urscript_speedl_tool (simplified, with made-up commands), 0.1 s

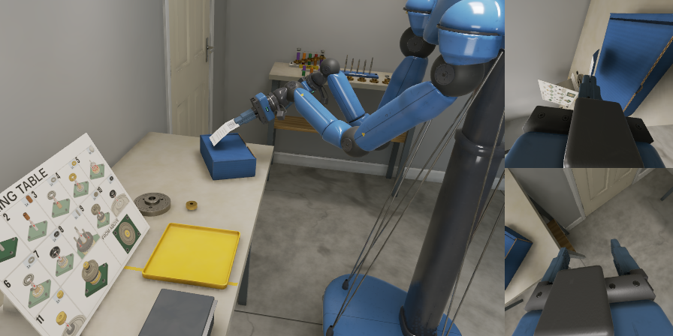R 192 504 1603, -54 76 37, 57 0 82, 80. L -19 503 1340, -85 46 -26, 44 89 14, 0. Base. Camera 666, 3 45 89, 100 -6 0

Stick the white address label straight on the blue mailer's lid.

right: speedl(in_tool([0.000, 0.000, 0.000, 0.00, 0.00, 0.00]), a=5)
right: rq_move(38)
left: speedl(in_tool([0.000, 0.000, 0.000, 0.00, 0.00, 0.00]), a=5)
left: rq_move(254)
set_base([0.000, 0.000, 0.00])
